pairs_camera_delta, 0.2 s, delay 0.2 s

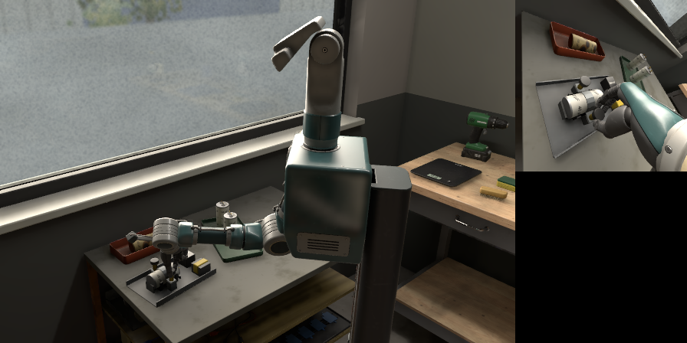R -271 309 1569, -1 92 40, 2 -40 92, 19, tips 13 30 124, 24 64 125, 5 64 125, -10 43 56, -22 42 51. Base. Camera 1800, 1 -92 -39

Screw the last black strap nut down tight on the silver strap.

position x=-1 y=-1 z=-2 rotation rx=+0.0 ry=-6.4 rz=-2.9 grip=+5 thumb thumb_x=+0 thumb_y=-3 thumb_z=+0 index index_x=+0 index_y=+3 index_z=+0 middle middle_x=+1 middle_y=+3 middle_z=+1 ring ring_x=+0 ring_y=+0 ring_z=+1 little little_x=+0 little_y=+0 little_z=+0 | base forward=+0 left=+0 turn_left=+0.0
